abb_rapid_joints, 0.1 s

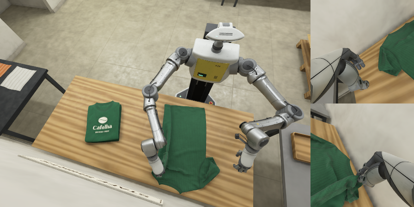R joints 81 39 -66 55 92 -51 -9, 878 -175 147, 7 6 -100, 78 62 9, 0, tips 17 43 134, 26 55 136, 3 51 134, -11 50 131. L joints 66 60 -49 107 61 -86 58, 702 256 202, -9 0 -100, -100 -2 9, 45, tips 14 -20 134, 25 -81 135, 6 -82 135, -12 -82 131. Torso joints 642. Base. Camera 939 -128 1220, -42 -18 -89, -28 96 -6
T_ROB_R: MoveAbsJ [80.7,38.9,-66.5,55.3,92.0,-50.6,-8.9], vmax, fine, tool0;
T_ROB_R: g_MoveTo 0.0;
T_ROB_R: Set_thumb [17.2,42.7,134.4];
T_ROB_R: Set_index [26.1,55.2,136.1];
T_ROB_R: Set_middle [3.0,51.5,134.0];
T_ROB_R: Set_ring [-11.3,50.3,131.0];
T_ROB_L: MoveAbsJ [65.7,59.5,-49.0,107.3,61.1,-86.1,57.8], vmax, fine, tool0;
T_ROB_L: g_MoveTo 45.2;
T_ROB_L: Set_thumb [13.6,-20.0,134.1];
T_ROB_L: Set_index [24.9,-81.3,135.3];
T_ROB_L: Set_middle [6.5,-81.7,135.3];
T_ROB_L: Set_ring [-11.6,-82.0,131.0];
Set_torso [641.9];
Set_base [0.0,0.0,0.0];

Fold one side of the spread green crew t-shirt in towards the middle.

T_ROB_R: MoveAbsJ [80.8,40.2,-64.8,53.0,93.4,-52.4,-11.9], vmax, fine, tool0;
T_ROB_R: g_MoveTo 0.2;
T_ROB_R: Set_thumb [23.1,84.9,110.6];
T_ROB_R: Set_index [18.1,28.2,122.1];
T_ROB_R: Set_middle [5.6,41.6,128.2];
T_ROB_R: Set_ring [-11.3,51.5,131.3];
T_ROB_L: g_MoveTo 45.0;
T_ROB_L: Set_thumb [13.4,-20.2,134.1];
T_ROB_L: Set_middle [6.7,-82.3,134.7];
Set_base [-0.1,0.0,0.0];
